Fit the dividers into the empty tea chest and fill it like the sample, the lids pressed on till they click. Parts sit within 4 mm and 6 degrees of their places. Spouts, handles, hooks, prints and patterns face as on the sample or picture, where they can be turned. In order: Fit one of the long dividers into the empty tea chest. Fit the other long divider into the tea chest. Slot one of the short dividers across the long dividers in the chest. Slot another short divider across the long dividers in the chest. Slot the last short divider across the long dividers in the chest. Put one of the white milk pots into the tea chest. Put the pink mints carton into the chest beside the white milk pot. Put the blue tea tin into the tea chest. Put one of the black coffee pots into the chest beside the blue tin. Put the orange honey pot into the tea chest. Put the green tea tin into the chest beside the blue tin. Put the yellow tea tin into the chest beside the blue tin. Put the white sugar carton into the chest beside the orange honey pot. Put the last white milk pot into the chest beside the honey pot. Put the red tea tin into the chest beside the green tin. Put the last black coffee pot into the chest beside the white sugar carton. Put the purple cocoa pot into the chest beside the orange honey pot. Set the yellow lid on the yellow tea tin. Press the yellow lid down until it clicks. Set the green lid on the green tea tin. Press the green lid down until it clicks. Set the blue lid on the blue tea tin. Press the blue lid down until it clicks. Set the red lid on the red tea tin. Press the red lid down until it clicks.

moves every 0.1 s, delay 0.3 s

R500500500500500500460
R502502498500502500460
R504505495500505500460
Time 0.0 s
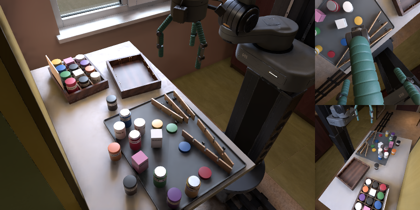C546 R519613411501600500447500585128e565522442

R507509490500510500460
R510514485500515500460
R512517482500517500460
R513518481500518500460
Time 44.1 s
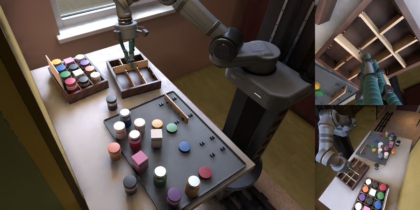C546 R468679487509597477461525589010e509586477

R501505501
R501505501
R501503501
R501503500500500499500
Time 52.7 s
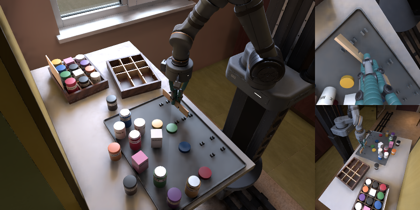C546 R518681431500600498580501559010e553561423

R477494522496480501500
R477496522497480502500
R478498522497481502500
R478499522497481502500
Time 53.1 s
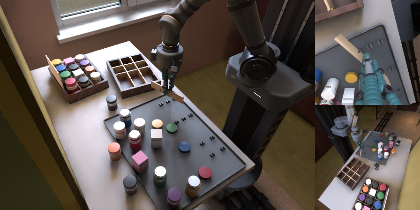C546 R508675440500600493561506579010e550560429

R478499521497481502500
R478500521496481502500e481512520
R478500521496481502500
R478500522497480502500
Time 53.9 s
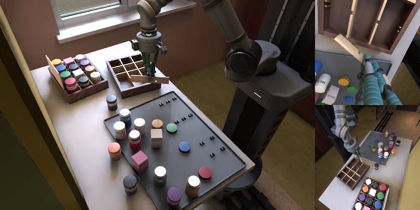C546 R489674458502599483508517598010e532568446

R478502521497482502500
R481503519497484502500
R485505515497486502500
R489507510498490502500
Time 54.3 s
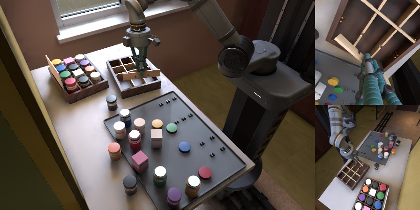C546 R481675466505598480483521596010e522574456

R493509507499494501500
R497506503
hold
hold
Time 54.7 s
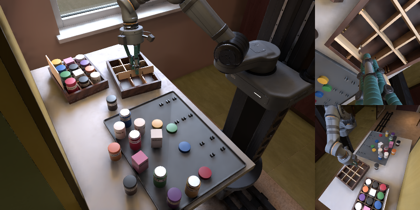C546 R474677473508597476462525589010e515579465

hold
hold
R500503500
R500506500
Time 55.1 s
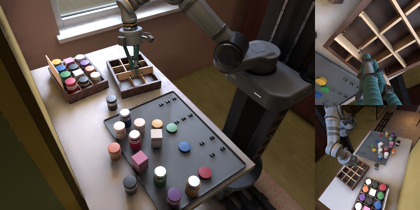C546 R473679474508597477461525589010e514581465

R501505500
R501503501
R501503501501500499500
R500504500501500498500
R499503500
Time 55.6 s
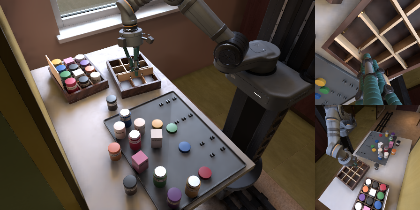C546 R474680474508597477461525589010e514582466

R498501501
R498501502
R499501502501500501500
R500501500506500503500
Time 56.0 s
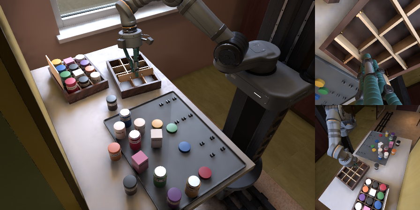C546 R474681474510597477462525589010e513583466

R501501499512500505500
R501501497516500506500
R501501497515500506500
R501501498509500503500
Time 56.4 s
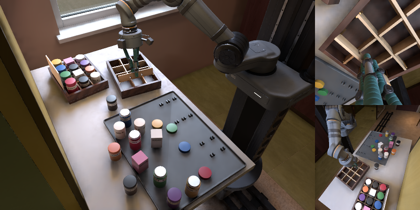C546 R474682474508598480461522590010e514582464

hold
hold
R500504500499499500500
R500508500500500501500
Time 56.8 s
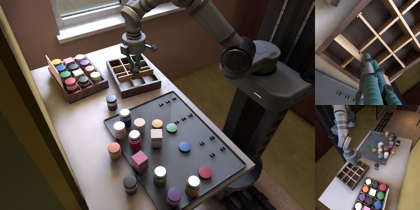C546 R474682473500600499461501592010e519577452

R500512500500500501500
R500513500
R500512500
R500509500
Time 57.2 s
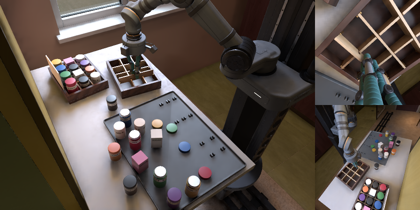C546 R474684473500600499460501592010e519578453

R500505500
hold
hold
R500500500
